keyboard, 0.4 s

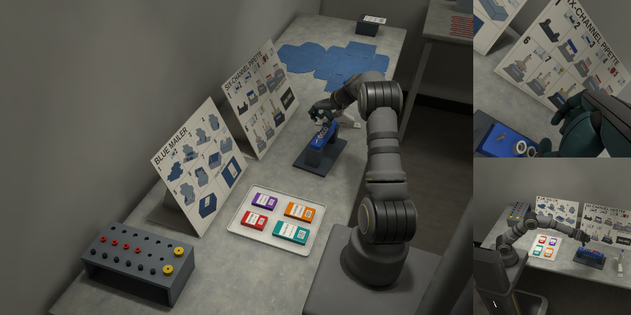R 291 836 1214, 3 100 5, -69 -1 72, 12, tips 14 22 90, 14 57 92, 5 36 61. Base. Camera 991, 1 63 78, 100 -2 0

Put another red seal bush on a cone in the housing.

> a54 r10 s79 k4 e2 l4 x1
